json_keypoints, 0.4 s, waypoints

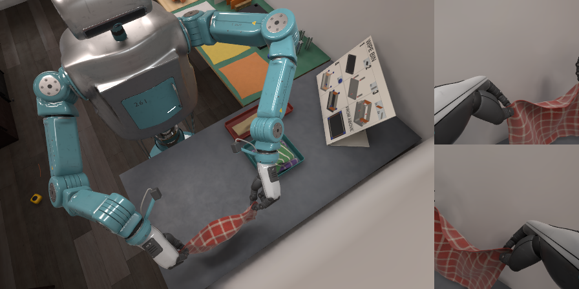R 635 -134 1088, 13 32 -94, 99 1 14, 0, tips 14 42 122, 17 52 124, 6 45 63. L 634 95 1088, 12 -53 -84, -99 -1 -14, 0, tips 14 -44 123, 17 -53 125, 6 -45 63. Base. Camera 719 -42 1781, -40 19 -90, 52 86 -5
{"right": {"points": [619.4, -172.1, 1200.9, 624.9, -134.2, 1086.7, 644.7, -134.0, 1089.5], "thumb": [14.0, 42.0, 122.0], "index": [17.2, 51.8, 124.4], "middle": [6.2, 45.0, 62.6]}, "left": {"points": [619.1, 158.5, 1189.4, 623.9, 95.3, 1087.0, 643.7, 95.5, 1089.7], "thumb": [14.1, -43.6, 122.7], "index": [17.0, -53.2, 124.6], "middle": [6.3, -44.7, 62.9]}, "base": [0.0, 0.0, 0.000]}

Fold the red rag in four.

{"right": {"points": [619.5, -172.3, 1200.6, 625.1, -134.3, 1086.4, 644.9, -134.1, 1089.2], "thumb": [17.6, 61.1, 113.4], "index": [20.9, 30.0, 113.0], "middle": [6.2, 44.9, 62.9]}, "left": {"points": [619.4, 158.7, 1189.9, 624.2, 95.5, 1087.5, 644.0, 95.7, 1090.2], "thumb": [18.2, -63.1, 113.2], "index": [20.8, -31.0, 113.5], "middle": [6.3, -44.0, 63.5]}, "base": [-0.1, 0.0, 0.000]}
